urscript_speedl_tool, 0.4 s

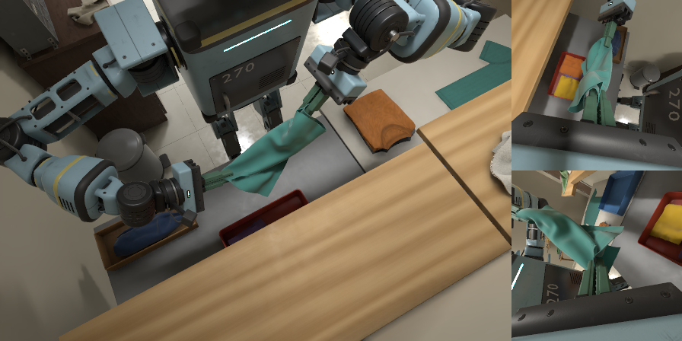R -107 684 263, 81 40 43, -3 76 -65, 2. L 69 563 354, -52 80 -31, -51 0 86, 3. Base. Camera 1045, -5 93 37, 100 6 0

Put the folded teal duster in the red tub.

speedl(in_tool([-0.023, 0.028, 0.076, 0.01, -0.01, -0.14]), a=5) # right
rq_move(248) # right
speedl(in_tool([0.007, 0.003, 0.009, -0.01, -0.51, 0.07]), a=5) # left
rq_move(247) # left
set_base([0.000, 0.000, 0.000])
